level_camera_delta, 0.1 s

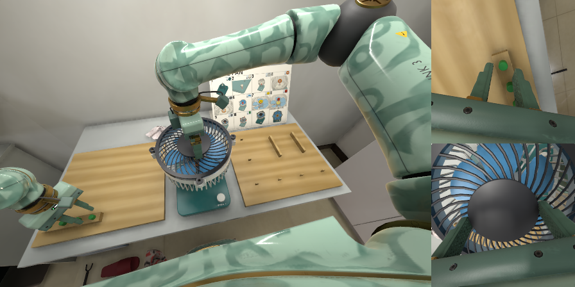R -66 335 269, 1 100 0, 33 0 -94, 102. L -426 507 101, 13 99 -5, -34 0 -94, 30. Base. Camera 1368, 0 79 61, 100 0 0

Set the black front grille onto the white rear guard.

R501506499500500500490 L500500500 B500500500
